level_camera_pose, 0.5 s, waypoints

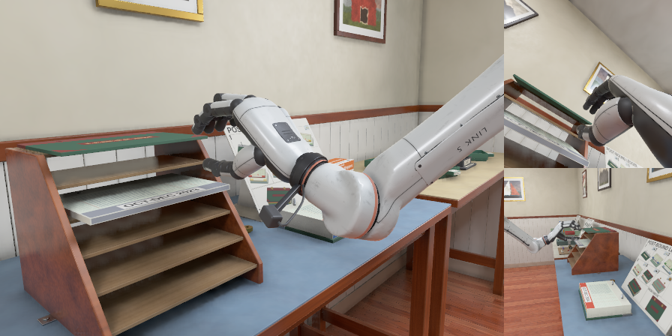R -79 83 686, -69 26 68, -18 -97 18, 42, tips 21 35 177, 30 98 178, 5 98 177, -18 98 172, -39 101 155. Base. Camera 351, 0 18 98, 100 2 0
R480521422431526568482403518042t500500500i500500500m500500500r500500500l500500500 B500500500

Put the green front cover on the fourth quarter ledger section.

R465515412429524567483403516042m500499500
